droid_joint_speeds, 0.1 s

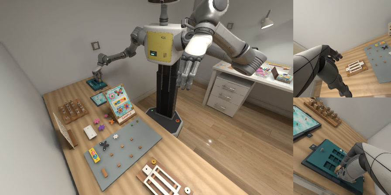R joints -35 41 26 122 42 -60 14, 309 -624 52, -1 0 -100, 95 -31 -1, 4, tips 16 36 134, 17 64 136, 7 49 68, -11 46 60. L joints 55 71 -15 121 73 -103 50, 593 356 474, 0 0 -100, -100 0 0, 104, tips 9 10 133, 25 -112 135, 7 -113 135, -11 -113 131. Torso joints 797. Base. Camera 1015 451 712, -65 -43 -63, -52 85 -4

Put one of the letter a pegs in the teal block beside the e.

[0.00, 0.00, 0.00, 0.00, 0.00, 0.00, 0.00, 1.00, 0.000, 0.000, 0.000, 0.000, 0.000, 0.000, 0.000, 0.000, 0.000, 0.000, 0.000, 0.000, 0.00, 0.00, 0.00, 0.00, 0.00, 0.00, 0.00, 0.00, 0.000, 0.000, 0.000, 0.000, 0.000, 0.000, 0.000, 0.000, 0.000, 0.000, 0.000, 0.000, 0.000, 0.000, 0.000, 0.00]
